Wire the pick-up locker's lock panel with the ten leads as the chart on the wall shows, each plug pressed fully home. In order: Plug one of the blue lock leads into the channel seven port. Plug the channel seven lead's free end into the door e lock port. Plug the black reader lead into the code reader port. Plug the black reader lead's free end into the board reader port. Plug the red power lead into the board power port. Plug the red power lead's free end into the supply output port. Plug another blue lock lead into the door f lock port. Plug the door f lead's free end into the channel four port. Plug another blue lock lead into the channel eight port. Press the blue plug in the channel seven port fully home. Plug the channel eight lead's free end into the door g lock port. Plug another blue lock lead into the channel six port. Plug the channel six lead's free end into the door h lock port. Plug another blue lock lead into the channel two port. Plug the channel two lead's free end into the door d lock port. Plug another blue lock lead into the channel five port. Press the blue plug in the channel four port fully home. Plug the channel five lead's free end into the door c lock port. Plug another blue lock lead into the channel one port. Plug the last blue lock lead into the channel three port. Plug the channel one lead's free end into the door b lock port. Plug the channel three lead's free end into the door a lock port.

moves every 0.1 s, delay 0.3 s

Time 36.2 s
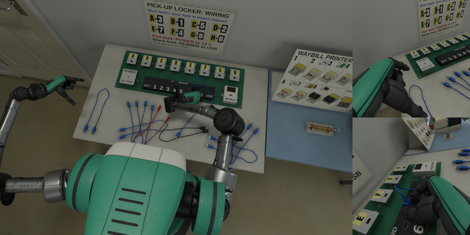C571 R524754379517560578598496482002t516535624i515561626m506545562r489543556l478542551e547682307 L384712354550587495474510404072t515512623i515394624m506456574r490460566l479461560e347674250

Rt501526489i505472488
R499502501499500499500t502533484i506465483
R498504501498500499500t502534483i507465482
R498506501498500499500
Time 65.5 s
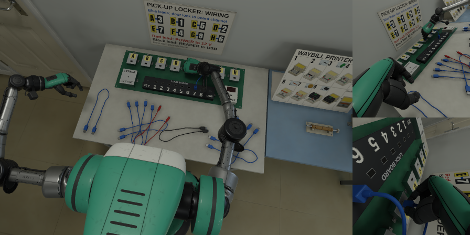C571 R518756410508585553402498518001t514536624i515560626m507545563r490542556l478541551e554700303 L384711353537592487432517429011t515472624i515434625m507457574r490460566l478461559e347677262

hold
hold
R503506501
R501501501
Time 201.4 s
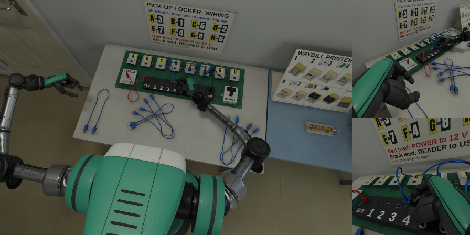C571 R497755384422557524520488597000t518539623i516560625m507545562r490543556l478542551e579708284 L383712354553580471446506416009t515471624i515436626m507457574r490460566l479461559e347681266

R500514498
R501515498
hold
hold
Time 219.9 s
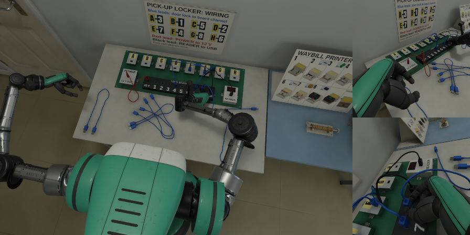C571 R534755377511562577597510478002t515535624i515560626m507545562r490543556l478542551e560683302 L383712354553580471446506416009t515471624i515436626m507457574r490460566l479461559e347681266

R496509501
R496511501
R495512501499499500500
R495513501t503531485
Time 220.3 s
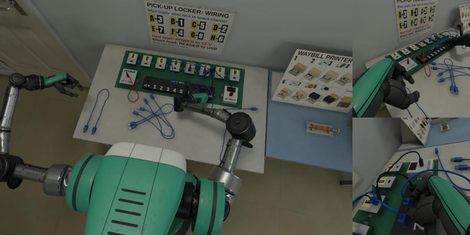C571 R533756377513562577597507479001t515536624i516560626m507545562r490543556l478542551e558684303 L384712354553580471446506416009t515471624i515436626m507457574r490460566l479461559e347681266

R495513502
R495512501
hold
hold
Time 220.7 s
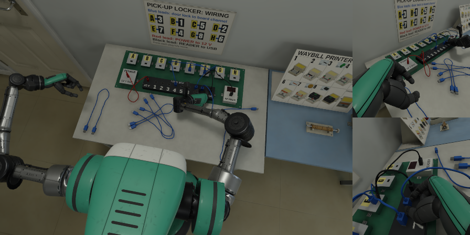C571 R533757377514562577597506478001t515537624i516561626m507545562r490543556l478542551e557685303 L384712353553580471446506416009t515471624i515436626m507457574r490460566l479461559e347681266

hold
R497507501
R500502501
R500500501
R499498501
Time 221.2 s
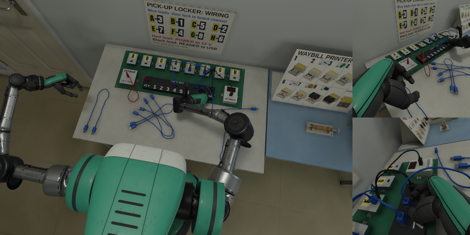C571 R533757377514562577598506479001t515537624i516561626m507545562r490543556l478542551e557685303 L383712353553580471446506416009t515471624i515436626m507457574r490460566l479461559e347681266

Rt505532485
hold
hold
hold
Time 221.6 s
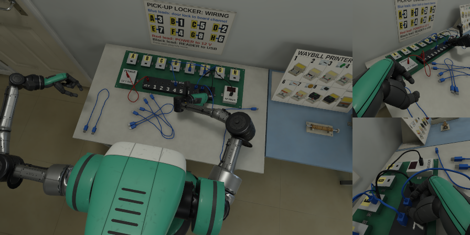C571 R533757377512563577598506479001t514537624i515561626m507545562r490543556l478542551e558684303 L383712354553580471446506416009t515471624i515436626m507457574r490460566l479461559e347681266

R499500500t502517494i503482493
Rt500500499i500499500
R500501500t500499500i500501500
R500499499t500498500i500501500
R499492493t500498500i500501499
R498482487t500498500i500502500
R496468484499500500500t501494500i500505499m500499504r500498503l501498502
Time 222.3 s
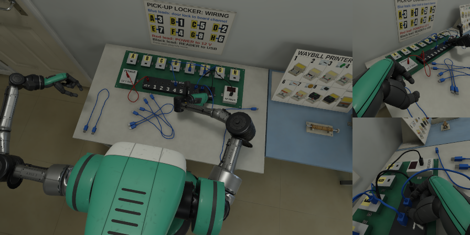C571 R533757377512563577598506479004t514535624i515563626m507545562r490543556l478542551e558684303 L383712354553580471446506416009t515471624i515436626m507457574r490460566l479461559e347681266

R492458486497499499500i500503499r500499503l501497503
R478455492494498498500m499499508r500498507l501498506e490467500
R468462498492498497500r500500504l500499505e472463506
R472489506493498497500m500500503r500499502e467479510
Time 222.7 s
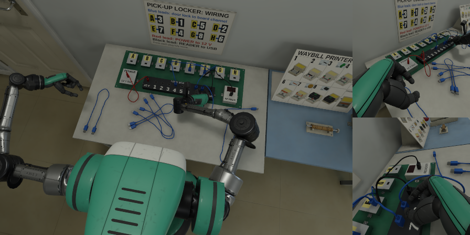C571 R532750373512563576598507480008t514532624i515565626m507544563r490543556l478541551e561680301 L383712354553579471446506416009t515471624i515436626m507457574r490460566l479461559e347681266

R484517511496499498500m500500502r500500502l500500502e475504511
R496529511m500500502l500500502e487518509
R501523509e493517506
R502513505m500500502r500500502e498508502
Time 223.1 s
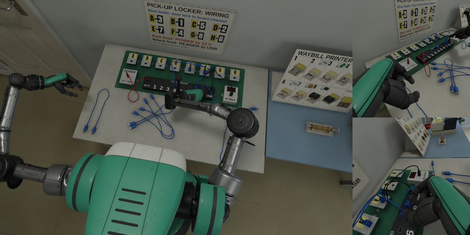C571 R522738372512570570598501482012t515528624i515567625m506543570r490541562l479539557e552669304 L383712354553579471446506416009t515471624i515436626m507457574r490460566l479461559e347681266

Rm500500502
hold
Rr500499501
R501500501m500501501
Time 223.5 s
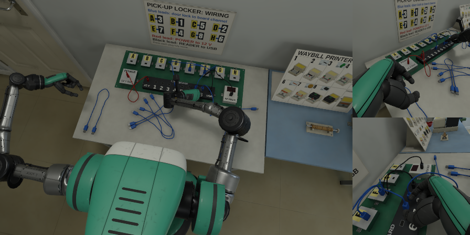C571 R522747375512570570598500482012t515528624i515567625m506543572r490541565l478539559e550674305 L384712354553580471446506416009t515471624i515436626m507457574r490460566l479461559e347681266

R502504502499500500500
R503508504
R504511505
R505512506
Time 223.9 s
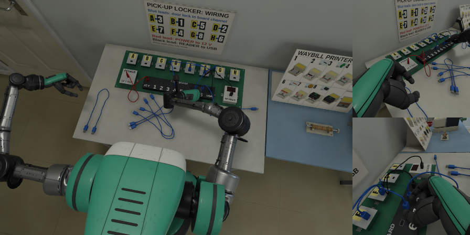C571 R522747376512570570598500482012t515528624i515567625m506543574r490540566l478539559e550674305 L383712354553580471446506416009t515471624i515436626m507457574r490460566l479461559e347681266

R506512506500500499500
R505511505
R504509504
R503506504
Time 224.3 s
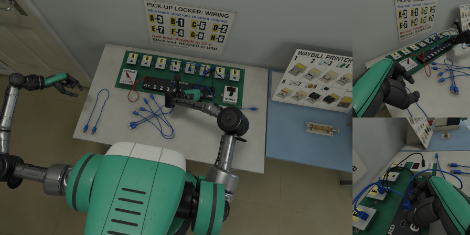C571 R523751378512571569598500482012t515528624i515567625m506544574r490540566l478539559e549677306 L383712354553580471446506416009t515471624i515436626m507457574r490460566l479461559e347681266

Ri499500501
Ri499502501
Ri499502501
Ri499503501
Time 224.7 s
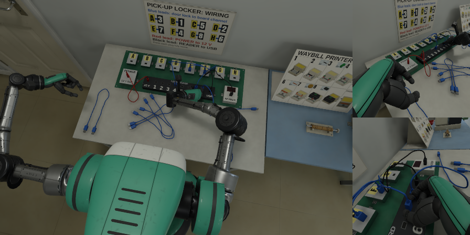C571 R525754379513571570598499482011t515528624i516564624m506544574r490540566l478539559e548679306 L383712354553580471446506416009t515471624i515436626m507457574r490460566l479461559e347681266

Rt500502501i499499501
Rt500504500i500496500
Rt500504500i500494500
Rt500505500i500498500
Rt500504500
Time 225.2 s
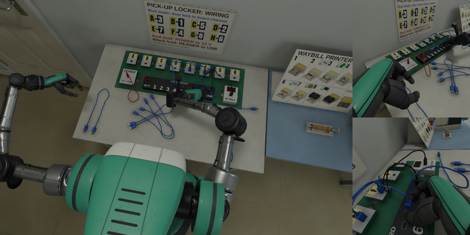C571 R525754379513571570598499482010t515528624i515564626m506544574r490540566l478539559e548679306 L383712354553579471446506416009t515471624i515436626m507457574r490460566l479461559e347681266

Rt501503499i501495498
Rt501512496i502485495m500500498r500500498l501500499
Rt502520492i504476490m500500497r500500497l501500497
R500500500t503524491i505474489m500500497
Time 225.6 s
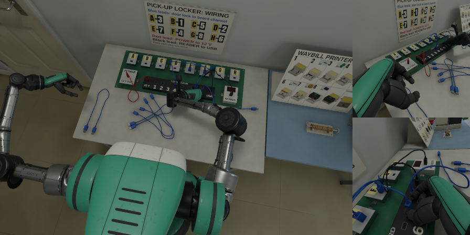C571 R525755380513571569598499482005t515532625i515561626m506544574r490540566l478539559e548679306 L383712354553580471446506416009t515471624i515436626m507457574r490460566l479461559e347681266

Rt502524490m500500497r500500497
Rt502525490i498477489m500500497r500500497l501501498
Rt504525490m500500497l501501498
R500501499499499500500i504477490m500500497r500500497l500501498
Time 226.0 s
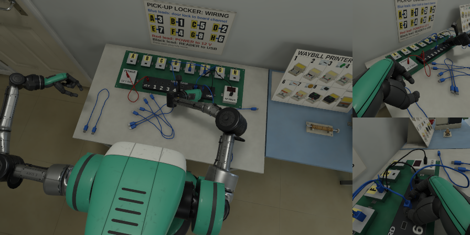C571 R525755380513571569598499482003t516532624i520557625m506544571r490540563l479539557e548679306 L383712354553580471446506416009t515471624i515436626m507457574r490460566l479461559e347681266

hold
Rm500500497r500500497l500500498
R500500500500501500500t505528488i504473487m500500497r499501498l500500498
R499500500500502500500t505531486i504470484m500500497
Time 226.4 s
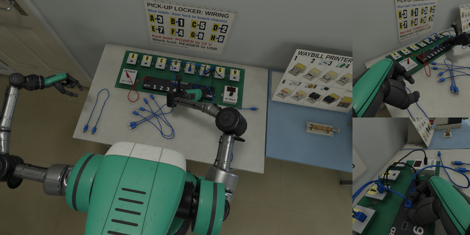C571 R525755380513571569599499483003t514533624i517558625m506544568r491540560l479540554e549679306 L383712354553580471446506416009t515471624i515436626m507457574r490460566l479461559e347681266

R498501500500503500500i505470484m500500497r499501499l500501499
R498502500m500501498r500501499l500501499
R497505499500501500500t506531486
R497507499
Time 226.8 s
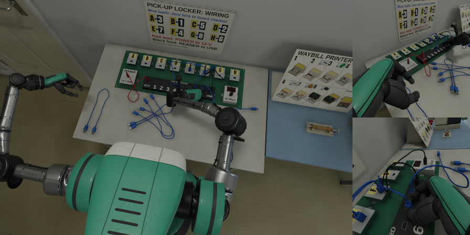C571 R525755380514571569598499481002t514533624i517558625m507544564r490541557l479540552e548679307 L383712354553580471446506416009t515471624i515436626m507457574r490460566l479461559e347681266

R497508500r500501499l500501499
R497509501
R496510500
R496510500
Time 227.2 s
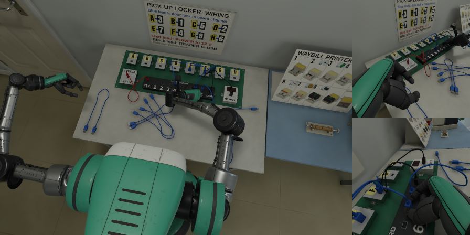C571 R525755380516570569598499479003t515534624i516558625m507545563r490541557l478541551e547680307 L383712354553580471446506416009t515471624i515436626m507457574r490460566l479461559e347681266

R496510500
Rt502529486i506468483r500501500
hold
R497509501
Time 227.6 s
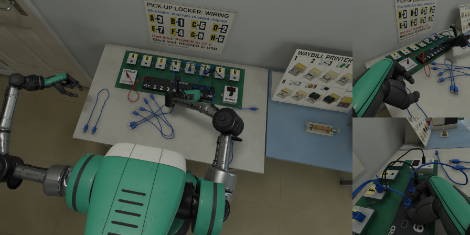C571 R524756380516570570598498479002t517535623i516559625m507545563r490542556l478542551e546681307 L383712353553580471446506416009t515471624i515436626m507457574r490460566l479461559e347681266

R497509501
hold
R499505500
R501501500
R501499500
R501498500
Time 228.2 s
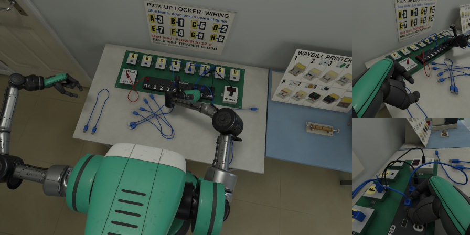C571 R524756379516570569598498479002t517535623i517560626m507545563r490543556l478542551e546681307 L383712353553580471446506416009t515471624i515436626m507457574r490460566l479461559e347681266

R500498500
hold
hold
hold
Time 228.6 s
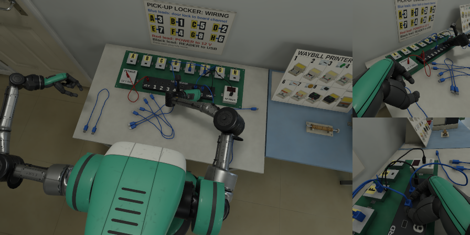C571 R524756380515571569598499480002t516535623i516559626m507545563r490543556l478542551e547680307 L383712354553580471446506416009t515471624i515436626m507457574r490460566l479461559e347682266

Rt504530486
R500498499
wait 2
Rt502516495i503483494
R501499499t501500500i500499500
Rt500499500i500501500
R501498499t500499500i499502500
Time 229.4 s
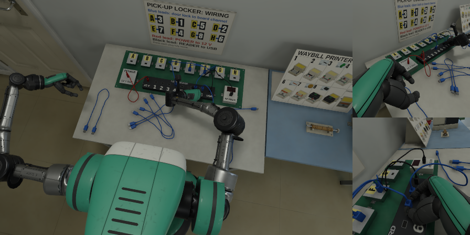C571 R524756380515571569598499480002t516535623i516559626m507545563r490543556l478542551e547680307 L383712354553580471446506416009t515471624i515436626m507457574r490460566l479461559e347681266

R499492495t500499499i499502499
R498484490t500499499i499503499
R497474484t500495500i499505500m500498503r500498503l500498503
R496466482t500496501m500498505r500497504l500499503
